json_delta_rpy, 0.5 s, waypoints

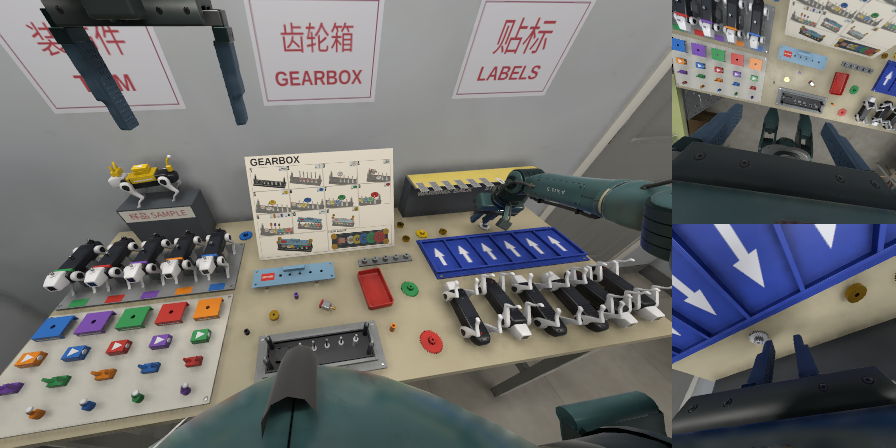R 599 -555 59, 39 -11 -92, 26 97 0, 27. L 400 119 462, 0 0 -100, 0 -100 0, 110. Base. Head -8 42. Camera 112 -12 537, 74 -10 -67, -14 -99 0

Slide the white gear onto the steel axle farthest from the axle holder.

{"right": {"position": {"x": -12.8, "y": -36.3, "z": 5.9}, "rotation": {"roll": -2.4, "pitch": -9.1, "yaw": 0.2}}, "left": {"position": {"x": 0.1, "y": 0.1, "z": 0.3}}, "head": {"pan": 0.0, "tilt": -0.1}}
